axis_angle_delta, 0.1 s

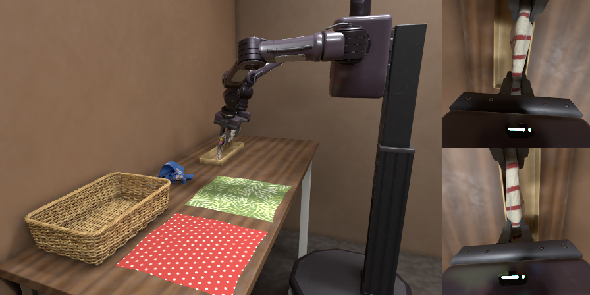R 584 -91 104, 23 15 -96, 97 2 24, 17. L 584 24 104, 24 -13 -96, -97 -2 -24, 17. Base. Camera 28 1334 489, 38 -88 -29, -92 -39 -3

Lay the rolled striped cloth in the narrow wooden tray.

right position: -0.3 0.1 -0.2; rotation: 0.55 -0.33 -0.77 0.1; gripper: 1.2
left position: -0.3 0.1 -0.2; rotation: 0.70 0.24 -0.67 0.1; gripper: 1.2
base: 0.0 0.0 0.0
